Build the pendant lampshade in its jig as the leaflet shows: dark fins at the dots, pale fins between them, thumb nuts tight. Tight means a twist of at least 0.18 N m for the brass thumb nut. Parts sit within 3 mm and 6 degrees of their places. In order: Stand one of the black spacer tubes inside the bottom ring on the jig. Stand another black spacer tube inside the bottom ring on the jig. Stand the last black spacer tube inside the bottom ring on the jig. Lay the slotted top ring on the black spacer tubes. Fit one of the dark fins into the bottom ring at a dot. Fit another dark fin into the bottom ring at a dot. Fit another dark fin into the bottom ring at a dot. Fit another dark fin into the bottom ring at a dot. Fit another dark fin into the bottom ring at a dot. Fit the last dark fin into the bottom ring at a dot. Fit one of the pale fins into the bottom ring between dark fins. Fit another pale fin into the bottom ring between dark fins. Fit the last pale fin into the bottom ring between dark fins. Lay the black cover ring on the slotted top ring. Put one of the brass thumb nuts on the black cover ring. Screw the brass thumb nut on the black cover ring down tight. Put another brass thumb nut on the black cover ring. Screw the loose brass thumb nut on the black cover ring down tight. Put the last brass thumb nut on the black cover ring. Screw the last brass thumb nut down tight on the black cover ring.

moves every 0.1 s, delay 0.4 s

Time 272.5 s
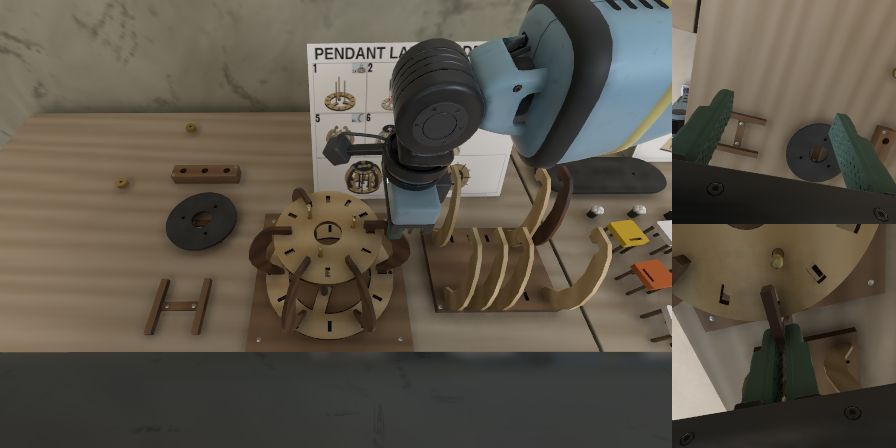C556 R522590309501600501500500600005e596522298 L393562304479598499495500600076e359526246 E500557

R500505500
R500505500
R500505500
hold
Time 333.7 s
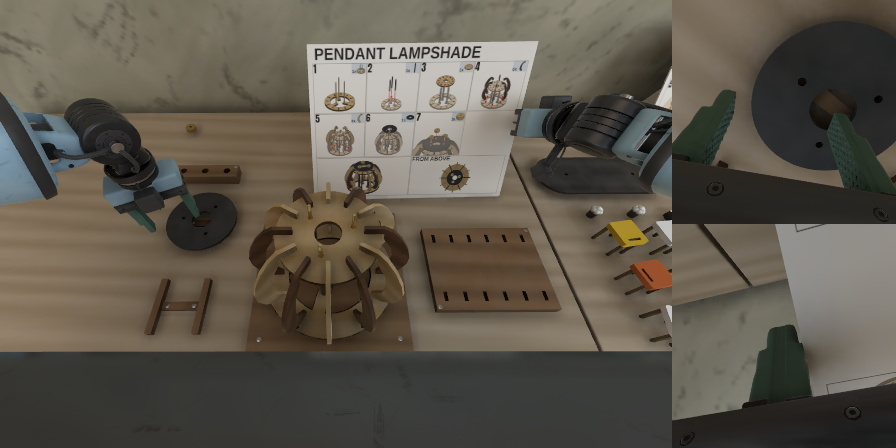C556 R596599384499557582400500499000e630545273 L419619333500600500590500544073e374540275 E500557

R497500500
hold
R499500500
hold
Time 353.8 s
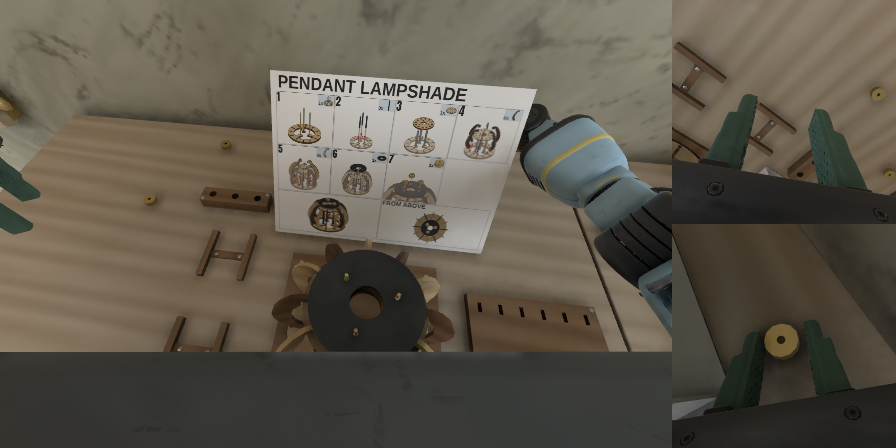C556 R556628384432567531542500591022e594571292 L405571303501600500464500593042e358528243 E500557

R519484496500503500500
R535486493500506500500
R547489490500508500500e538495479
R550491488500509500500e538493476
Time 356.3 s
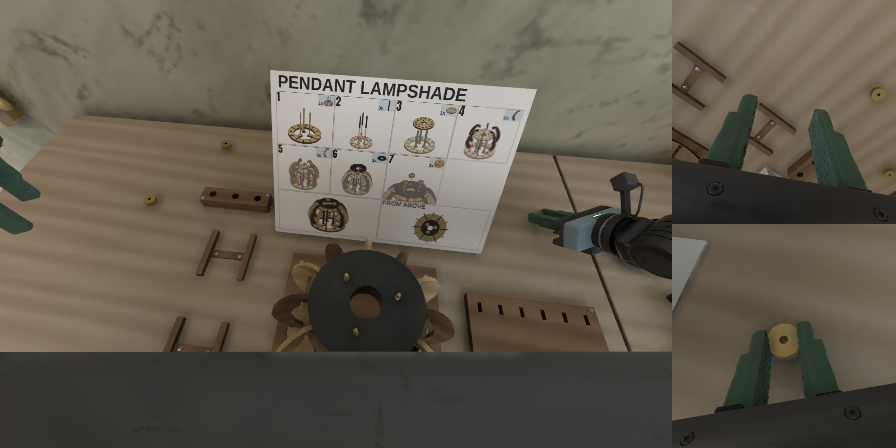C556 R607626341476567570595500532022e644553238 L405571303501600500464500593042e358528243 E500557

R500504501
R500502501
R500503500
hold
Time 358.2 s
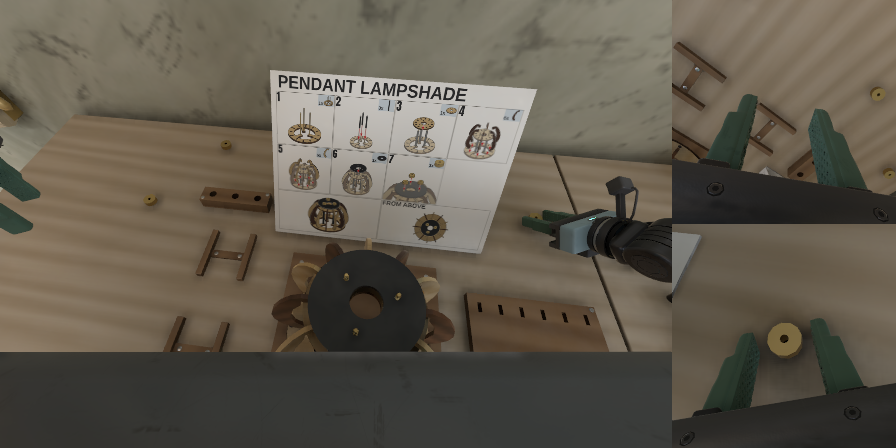C556 R607628341477567570595500531042e644555238 L405571303501600500464500593042e358528243 E500557

R499496499491470474500
R500501500492464472500
R500503500492461473500
R500502500491460476500
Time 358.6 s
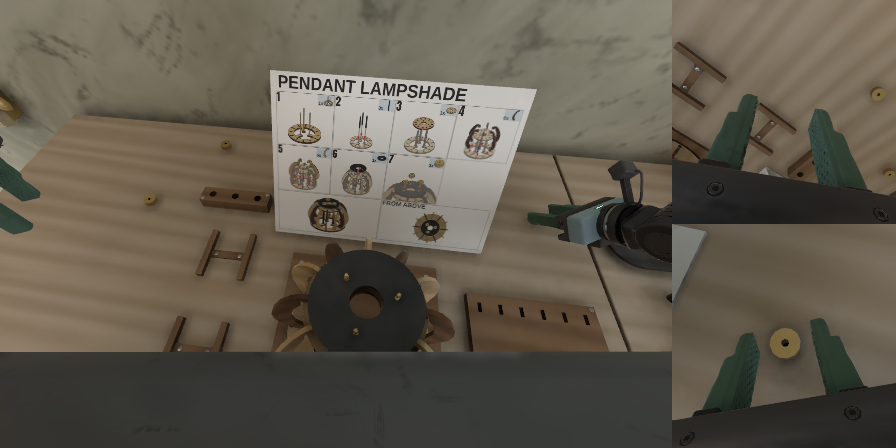C556 R607622340480577560589489543042e644552241 L405571303501600500464500593042e358528243 E500557

R500502499490459479500
R501502499489458481500
R501502499488457483500
R500501499488457486500e487501526
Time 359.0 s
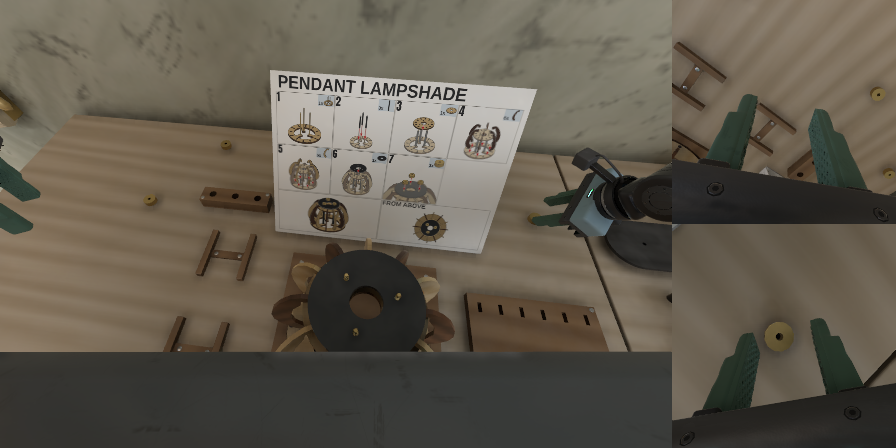C556 R607622340486591540544470584042e641554249 L405571303500600500464500593042e358528243 E500557

R500501499489460490500
R501501500490466493500
R501501499492478496500
R500500500496487498500
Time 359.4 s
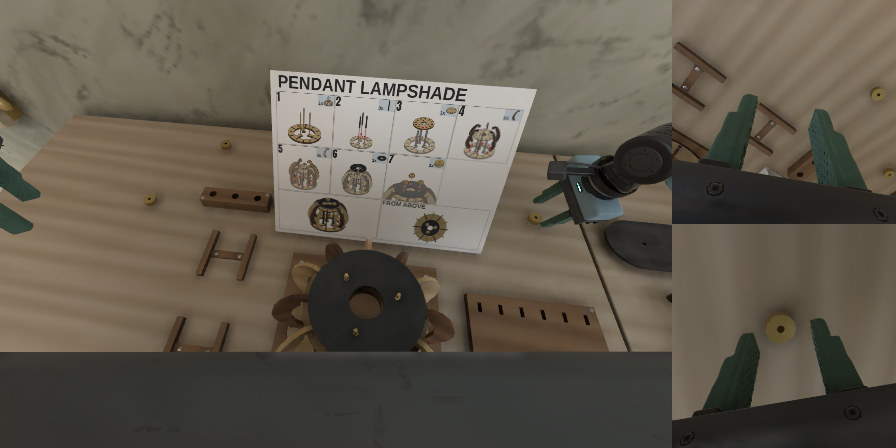C556 R607623340494599516476483596042e635556260 L405571303500600500464500593042e358528243 E500557

R500500500498494499500
hold
hold
R500501500501502500500
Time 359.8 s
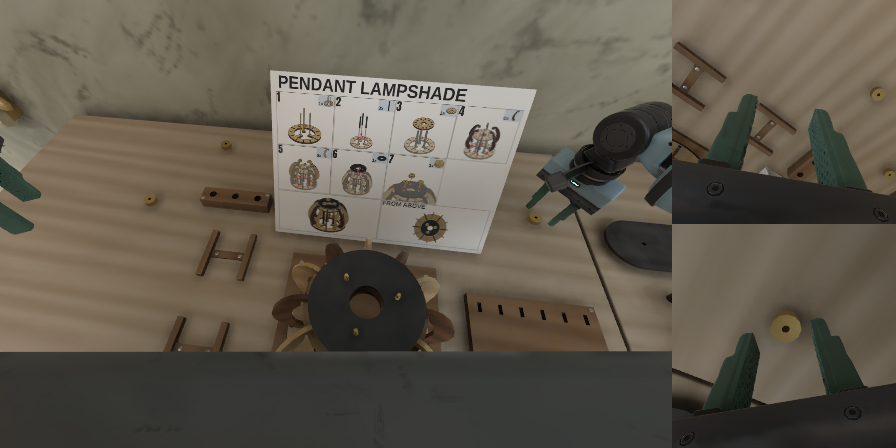C556 R607623339499600501437499578042e632557267 L405571303500600500464500593042e358528243 E500557

R500508501501507500500
R500514502500511500500
R499515501500508500500
R500512501500503500460
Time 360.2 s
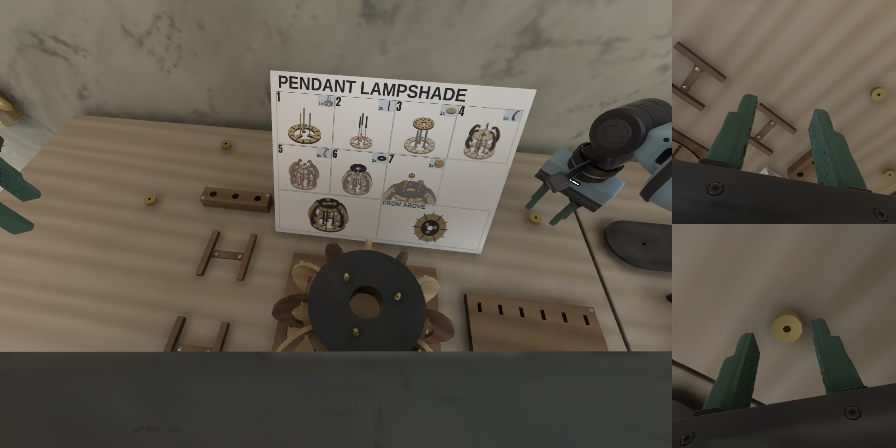C556 R607623339500600500435500576042e631557267 L405571303501600500464500593042e358528243 E500557

R501507500500501500460
R500502500500500500468
R500500500
R500499500
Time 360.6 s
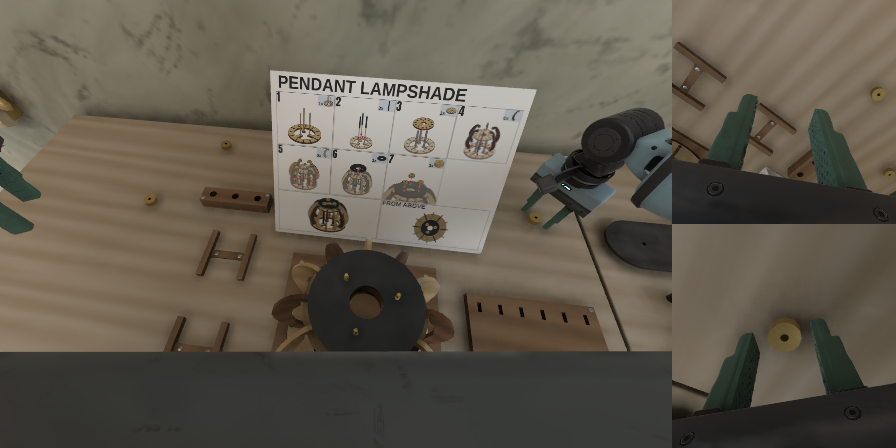C556 R607628340500600500444500583040e630560268 L405571303501600500464500593042e358528243 E500557

R499491499
R496480497500497500500
R488468492500490500500
R479459486500483500500e508483495
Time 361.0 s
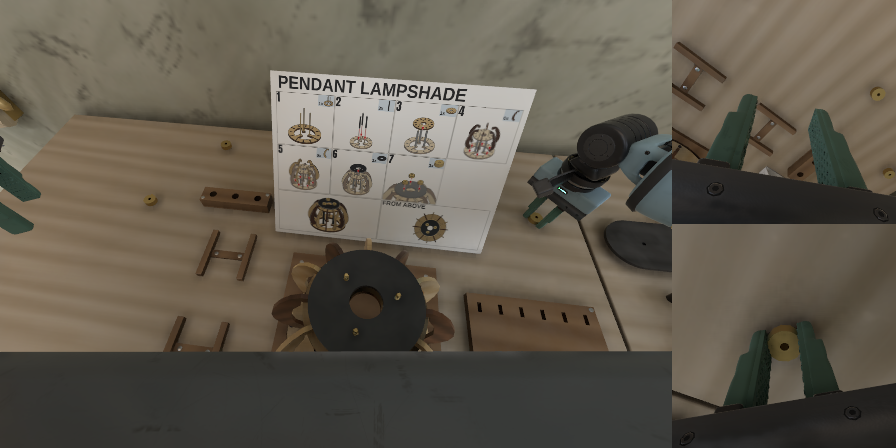C556 R607629340500600500444500583022e630560268 L405571303501600500464500593042e358528243 E500557

R473451482500478500500e508480496
R470447479500475500500e505482498
R469444478499474500500e503483500
R468445478499474500500e499483506
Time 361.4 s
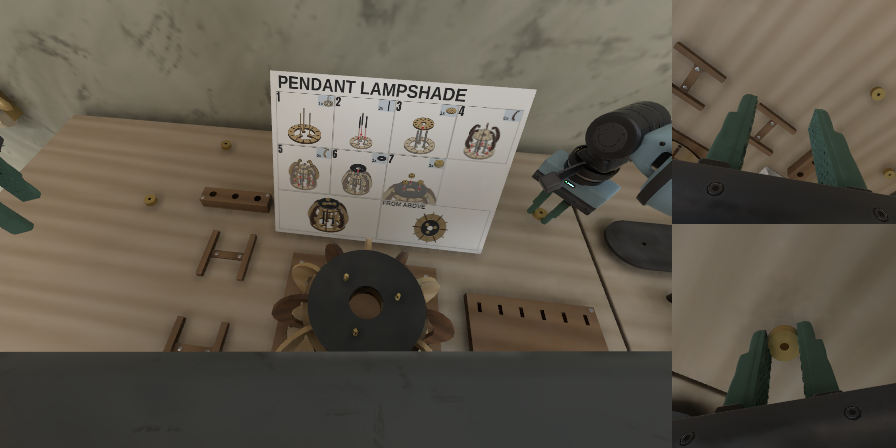C556 R603619337500600500436499576022e633555266 L405571303501600500464500593042e358528243 E500557

R464451475499470500500
R458459472500466500500
R451474468500461500500
R446488464499456500500
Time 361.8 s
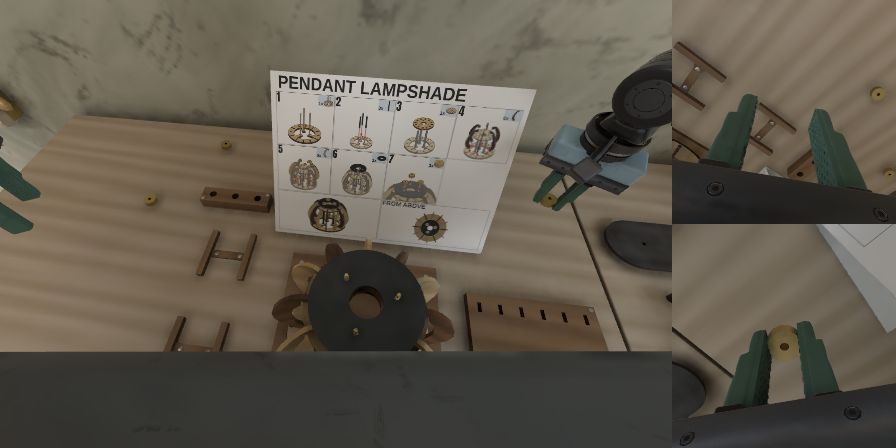C556 R590595328500600501412500548022e634547266 L405571303501600500464500593042e358528244 E500557

R444494462499454500500
R444495462499454500500e478493528
R443496462499454501500e471487532
R443496462500454501500e464489535
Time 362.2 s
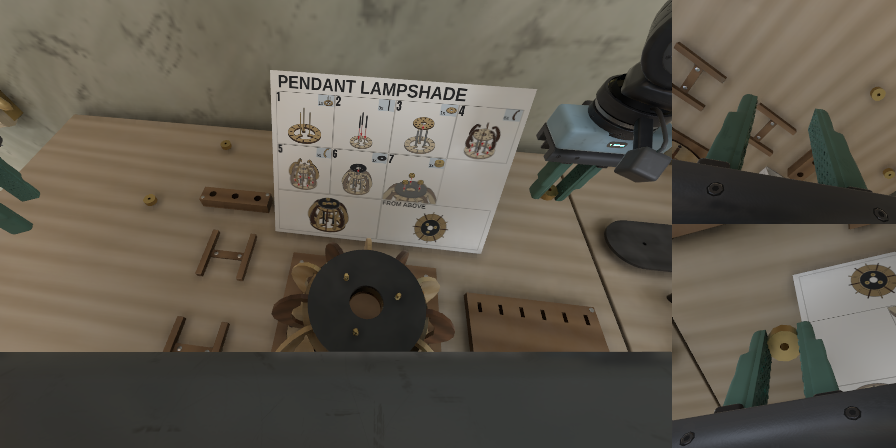C556 R571580315500600501400500495022e630544272 L405571303500600500464500593042e358528243 E500557

R444497462500454501500e457486536
R444496462499454500500e449486537
R444496462499454500500e439492536
R445497463499456501500e433496530
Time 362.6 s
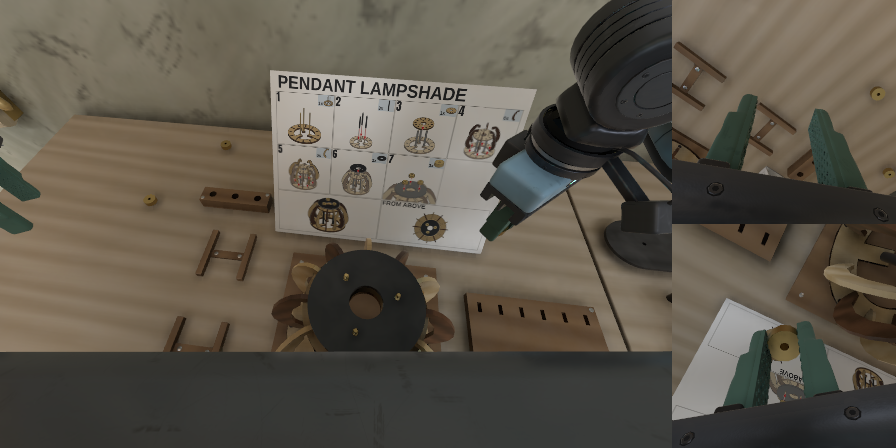C556 R547578299500600500427501431022e618541286 L405571303500600500464500593042e358528243 E500557

R453500468499462501500
R463502475500470501500
R477506484500481501500
R489507493500491500500
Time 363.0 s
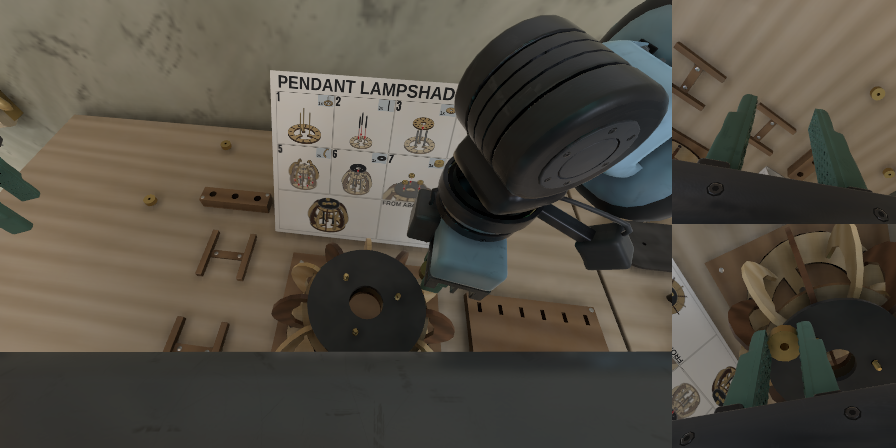C556 R522577282500600500489500401022e592536301 L405571303500600500464500593042e358528243 E500557

R497505498
hold
hold
hold
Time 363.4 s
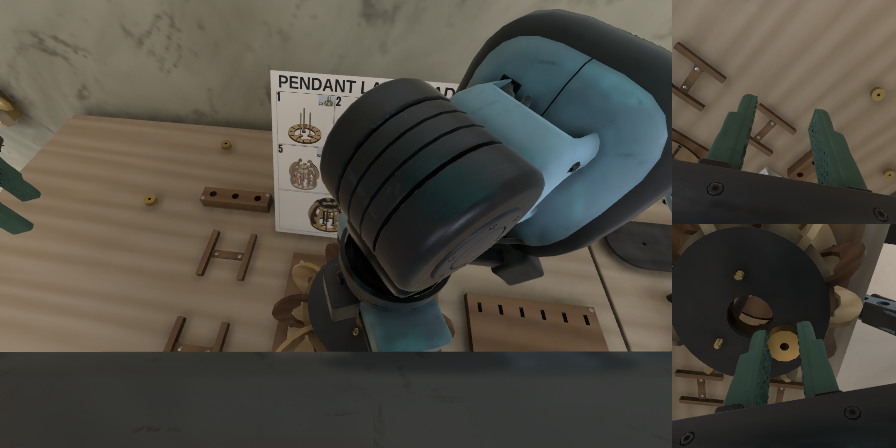C556 R509578272500600500527500404022e577538305 L405571303501600500464500593042e358528244 E500557

R499501500
R497503500
R497504499
R497504499
R497504500
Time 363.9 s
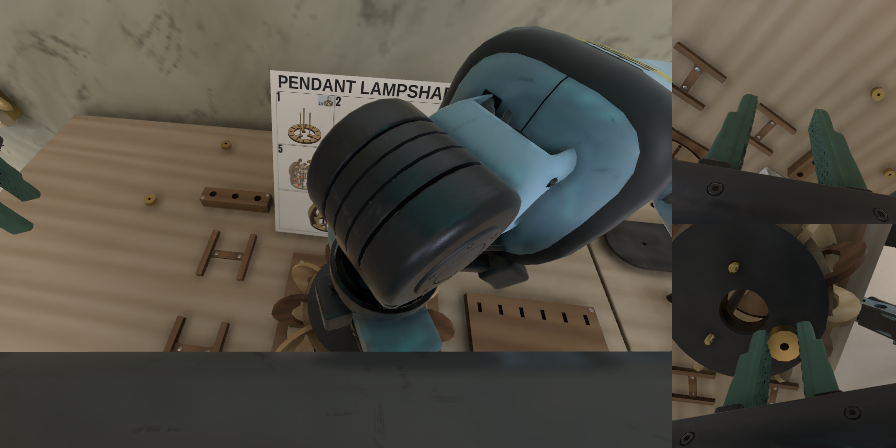C556 R508579272500600500528500404022e576538305 L405571303501600500464500593042e358528243 E500557

R498504500
R500505500
R500505500
R500505500
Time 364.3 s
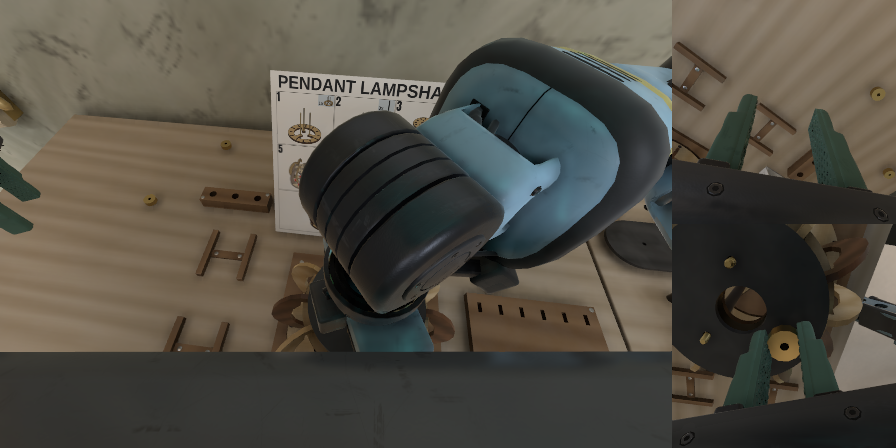C556 R507581272500600500528500404022e575539305 L405571303501600500464500593042e358528243 E500557

R500505500
R500504500
R500500500
hold
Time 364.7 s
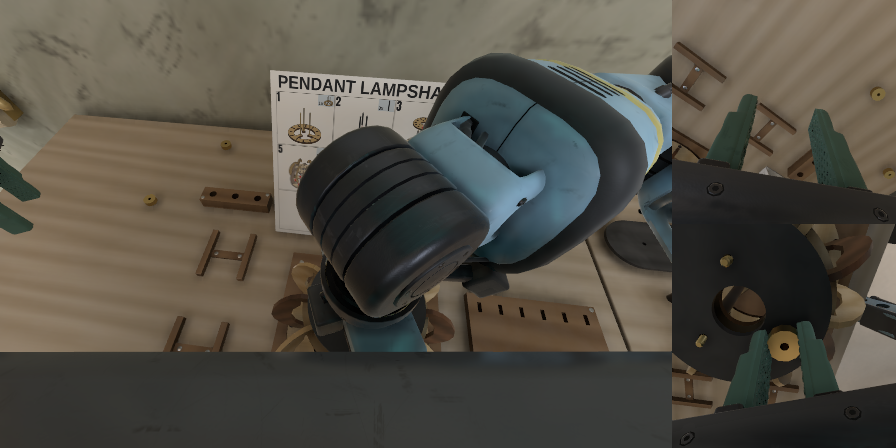C556 R506583272500600500528500404022e575541305 L405571303501600500464500593042e358528243 E500557

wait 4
R500500500500524500500
R500500500500548500500
R500500500499556500500
R500500501499555500500
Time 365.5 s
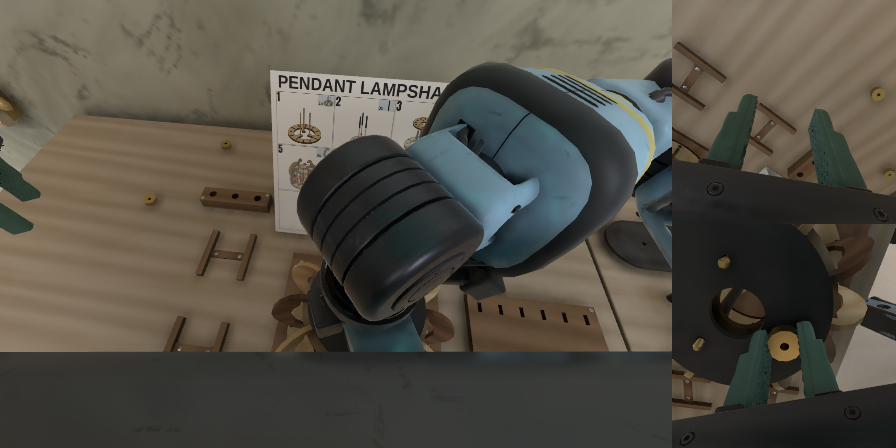C556 R507584272500600500528500404022e575541305 L405571303501600500464500593042e358528243 E500557

R500500501500557500500
R500500501500557500500
R501500501499557500500e501494499
R501500501499556500500
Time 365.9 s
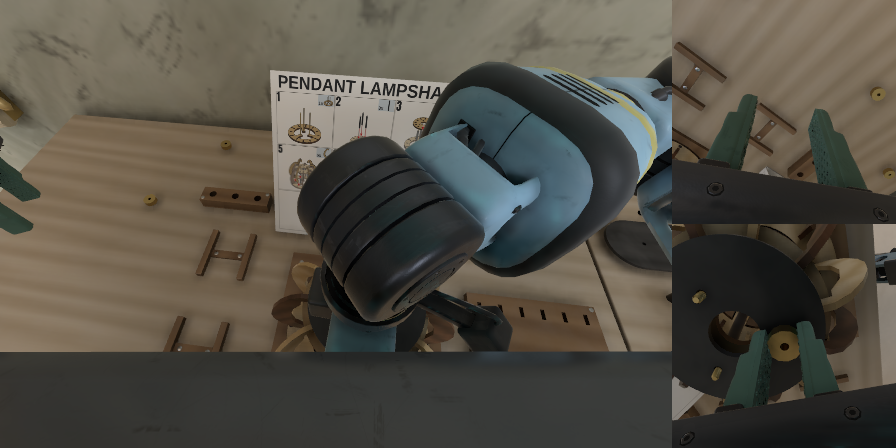C556 R507584272500600500462500407022e575540305 L405571303501600500464500593042e358528244 E500557

R501500501499556500500
R500500501499556500500
R500500501499557500500
R500500501499557499500
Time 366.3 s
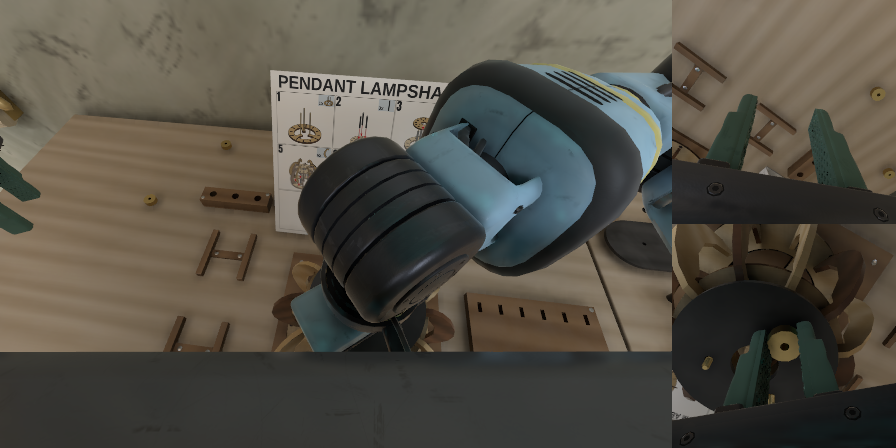C556 R507584272500600500405500468022e576538305 L405571303501600500464500593042e358528243 E500557

R501500501499556499500e502492500
R501500500500556500500
R501500500500556499500
R501500500499556499500
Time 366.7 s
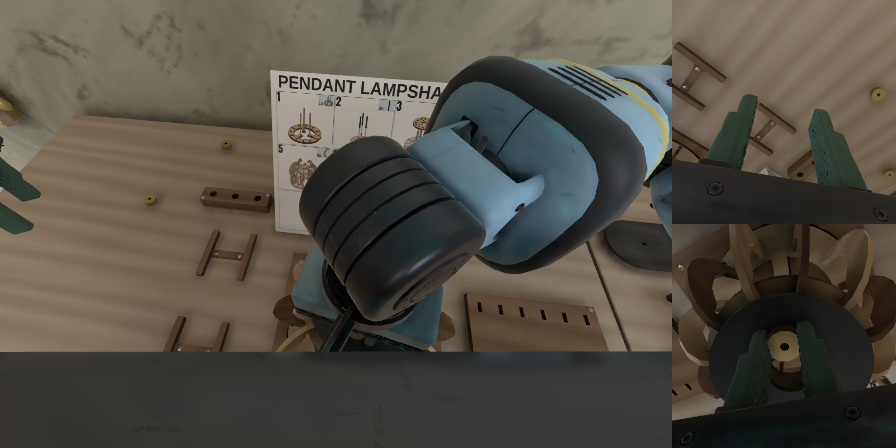C556 R506584272500600500414500551022e576537305 L405571303501600500464500593042e358528243 E500557

R501500500499557500500
R501500499499556499500
R501500499499556499500
R501500499499556500500
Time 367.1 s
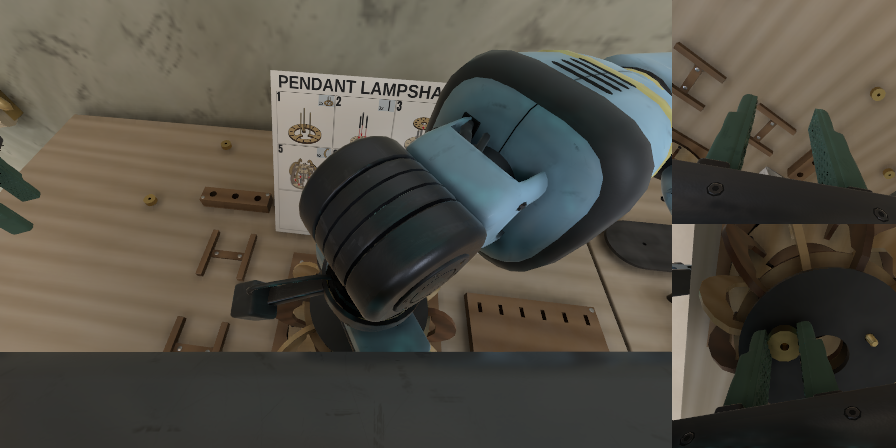C556 R506584272499600500483499598022e576534305 L405571303501600500464500593042e358528243 E500557

R501500498498557500500e502492499
R501500498498556500500
R500500498498556500500
R500500498499556500500
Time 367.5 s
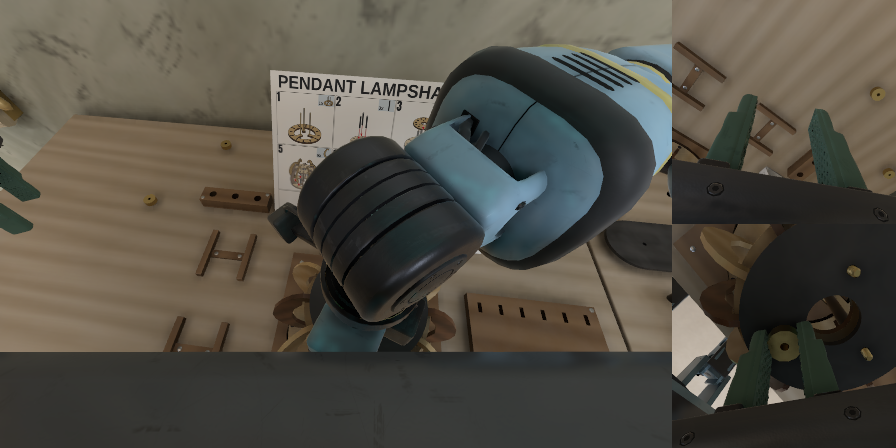C556 R506584272500600501563499578022e576532305 L405571303501600500464500593042e358528243 E500557

R500500498499557500500
R500501498499553500510
R499501498499532501500
R499500499499511501500
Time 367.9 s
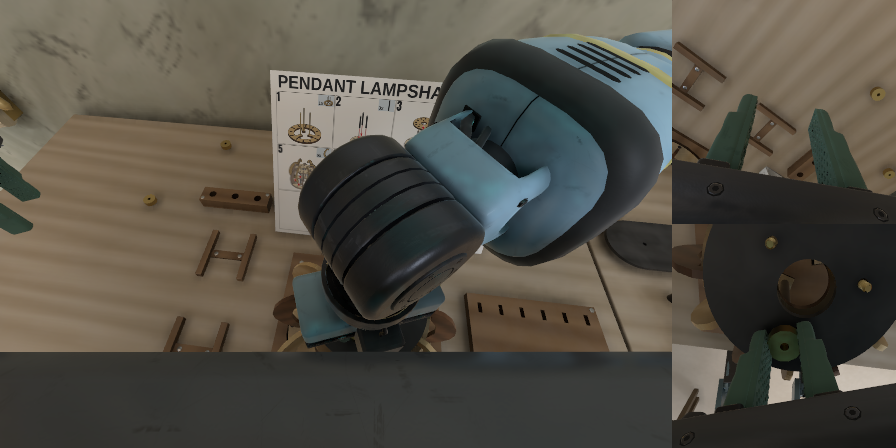C556 R507584272500600501600500503022e576529304 L405571303501600500464500593042e358528243 E500557

hold
R500500500500496500500
R500500500500475500500
R500500500500453500500
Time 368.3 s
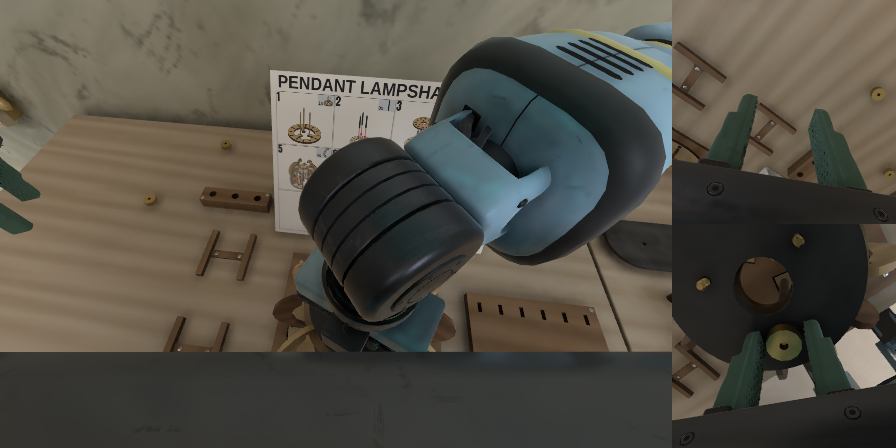C556 R507584272500600500583500445032e577528304 L405571303501600500464500593042e358528243 E500557

R500500500501444500500e498502500
R500500500501442500500
R500500500500442500500
R500500500500442500500
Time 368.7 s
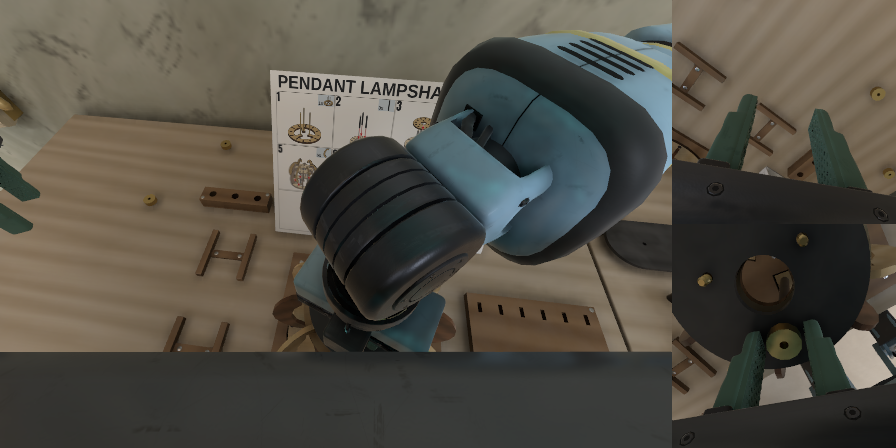C556 R507584272500600500595500468032e577530304 L405571303501600500464500593042e358528243 E500557

R500500500500441500500
R500500500500442500500
R500500500501442501500e500503500
R500500500501441501500
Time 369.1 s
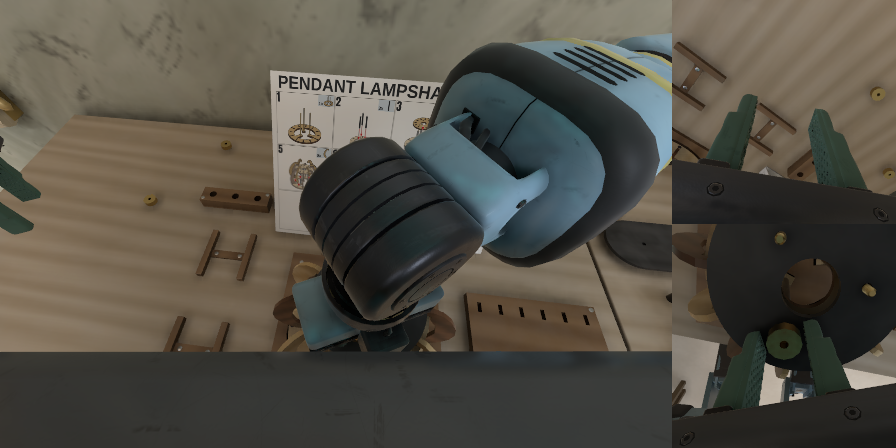C556 R507584272500600500585500553032e576532305 L405571303501600500464500593042e358528243 E500557

R500500500500442500500
R500500500500442500500
R500500500501441500500
R500500500501442500500
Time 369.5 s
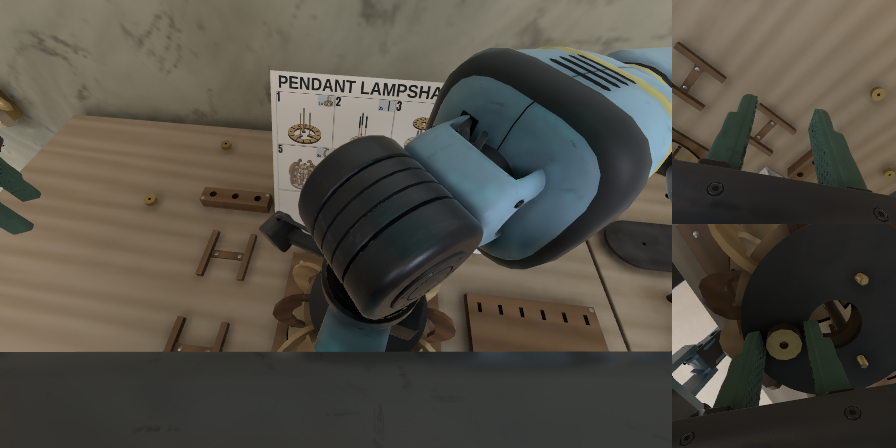C556 R507584272500600500512500599032e576534305 L405571303501600500464500593042e358528243 E500557

R500500500500442500500e499502500
R500500500500442500500
R500500500501442501500
R500500500501441501500
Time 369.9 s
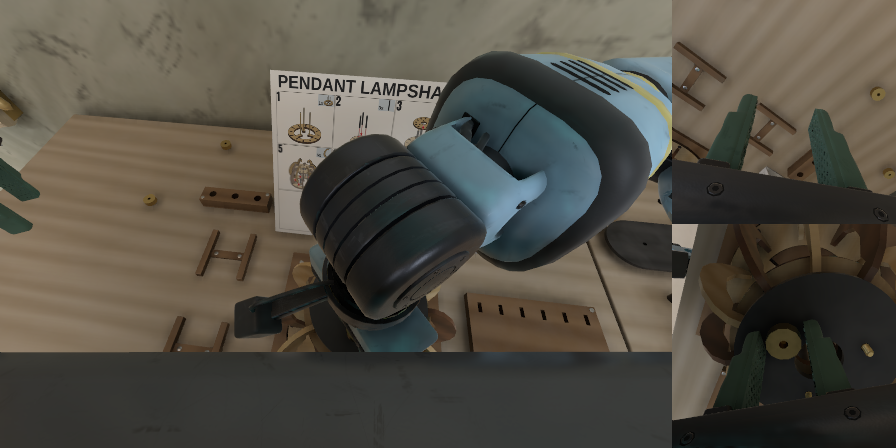C556 R507584272500600500430500572032e576537305 L405571303501600500464500593042e358528243 E500557

R500500500500442500500
R500501500500441500500e498502499
R500501500501442500500
R500500500501441501500
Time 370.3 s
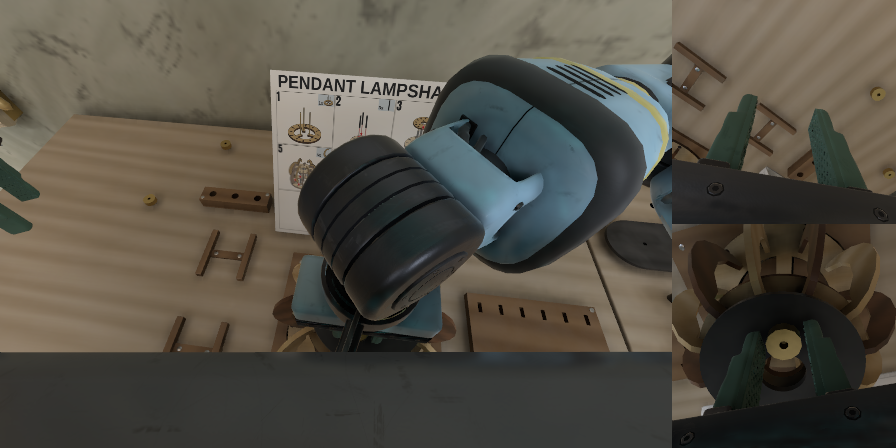C556 R507584272500600500400500492032e576539305 L405571303501600500464500593042e358528243 E500557

R500500500500441500500
R500500500500445500500
R500500500500466500500
hold
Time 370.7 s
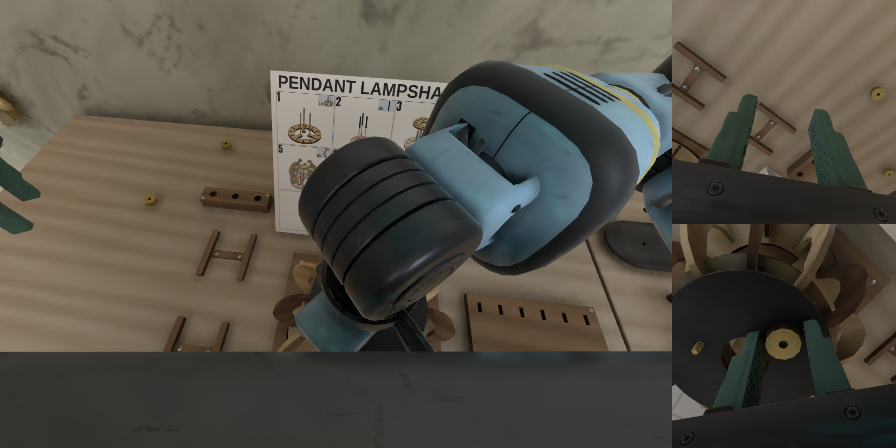C556 R507585272500600500444500417032e575540305 L405571303501600500464500593042e358528243 E500557

hold
hold
R500499500500498500468
R500499500500499500500e503493501
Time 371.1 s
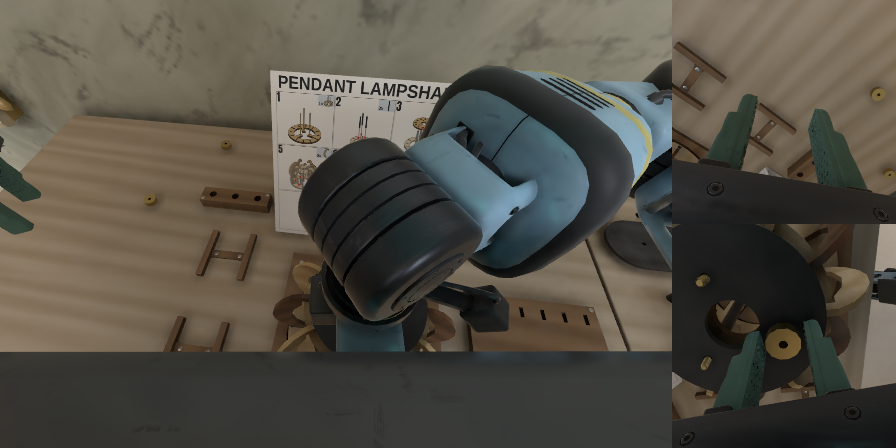C556 R507584272500600500504500400032e575542305 L405571303501600500464500593042e358528243 E500557

R500500500500520500500e503480500
R500500500500544500500
R500500500500554500500e502490500
R500500500499555500500
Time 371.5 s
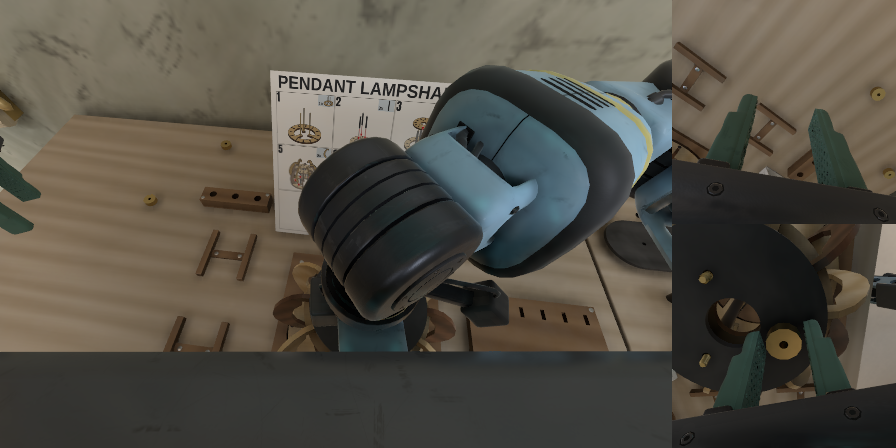C556 R507584272500600500506500400023e575540305 L405571303501600500464500593042e358528243 E500557

R500500500499555500500
R500500500499556500500
R500500500499557500500e500493499
R500500500499556500500
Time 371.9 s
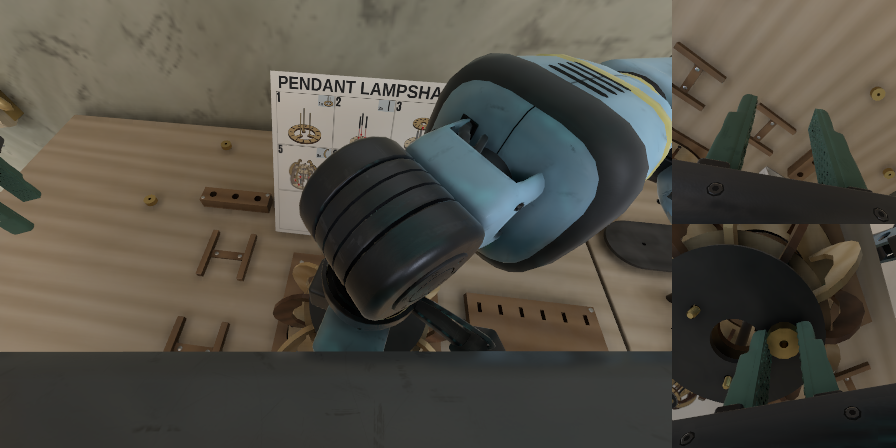C556 R507584272500600500445500417022e576535305 L405571303501600500464500593042e358528243 E500557

R500500500499556500500
R500500500499556500500
R500500500499556500500
R500500500499558500500e501492499
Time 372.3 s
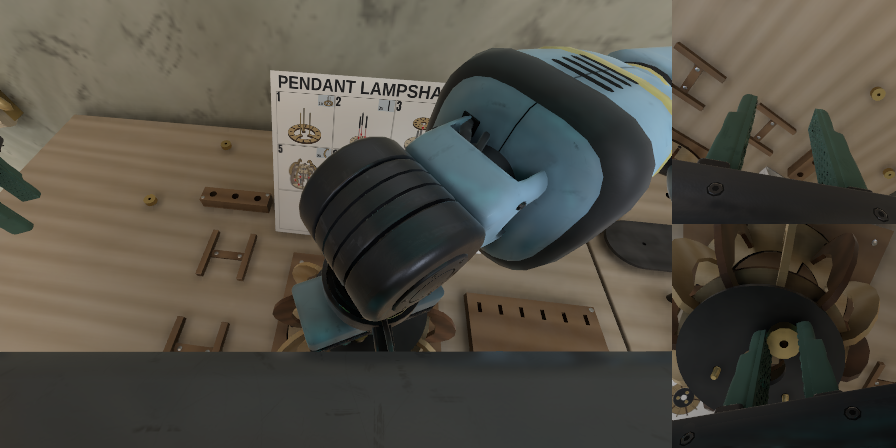C556 R507584272500600501401500487022e576532305 L405571303501600500464500593042e358528243 E500557

R500500500499559500500
R500500500499559500500
R500500500499560500500
R500500500499559500500e501492499
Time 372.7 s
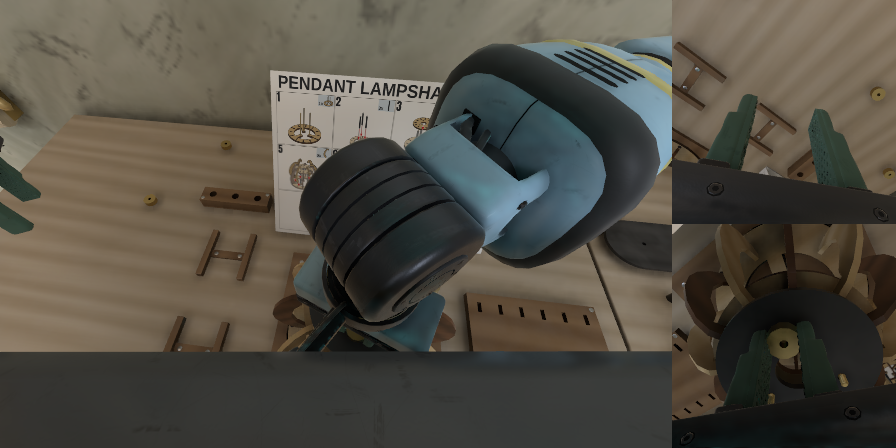C556 R507584272500600501425500566022e576530304 L405571303501600500464500593042e358528243 E500557

R500500500499559500500
R500500500499559500500
R500500500499559500500
R500500500499559500500e502492499
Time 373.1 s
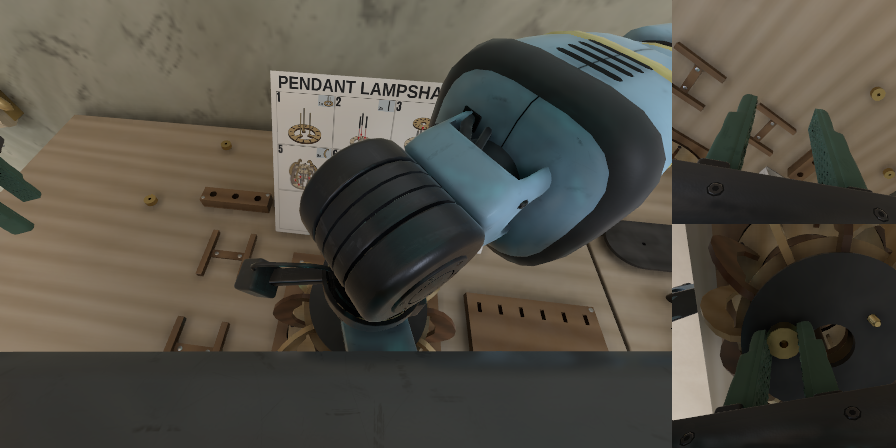C556 R507584272500600501505499600022e577527304 L405571303501600500464500593042e358528244 E500557

R500500500499559500500
R500500500499558500500
R500500500499559500500
R500500500499559500500e502489498
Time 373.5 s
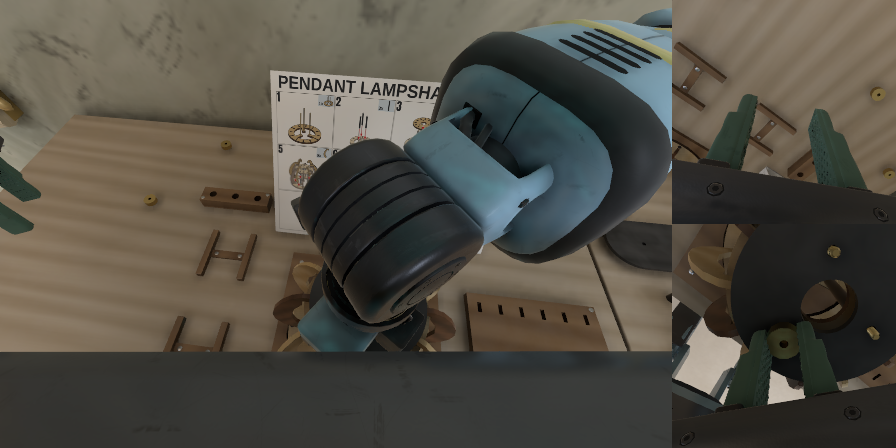C556 R507584272500600501582499558022e576523304 L405571303501600500464500593042e358528243 E500557

R500500500499546500510
R500500500500522500500
hold
hold
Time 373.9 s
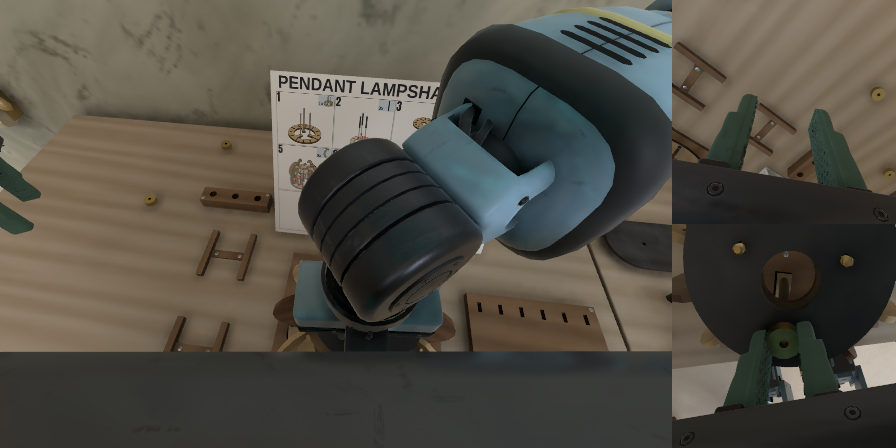C556 R507584272500600500596500473022e576519303 L405571303501600500464500593042e358528243 E500557

R500500500500486500500
R500500500500463500500
R500500500500447501500
R500500500500442501500
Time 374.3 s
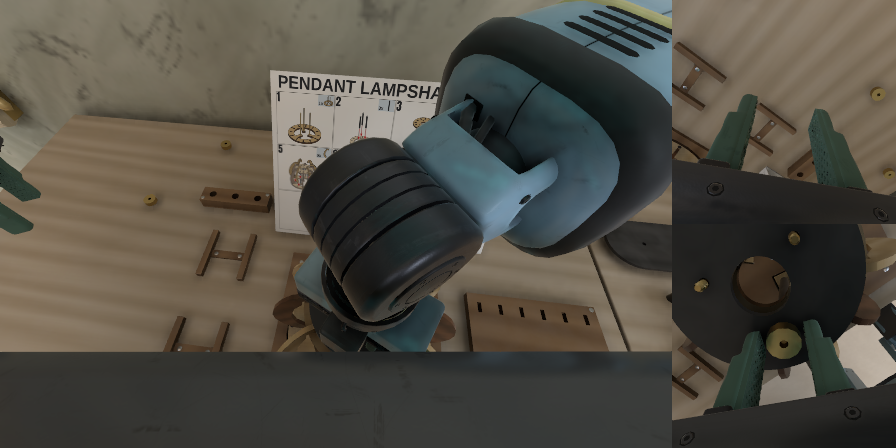C556 R507584272500600500584500445032e576518303 L405571303501600500464500593042e358528243 E500557

R500500500500442500500e499506501
R500500500501441500500
R500500500501441500500
R500501500500442500500
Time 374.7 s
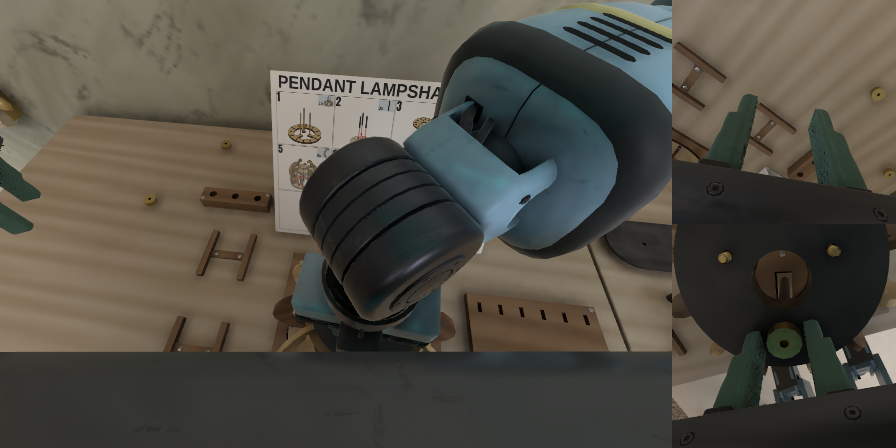C556 R507584272499600500600501501032e577522303 L405571303501600500464500593042e358528243 E500557

R500500500500442500500
R500500500501442500500e499505501
R500500500501441500500
R500500500500441500500
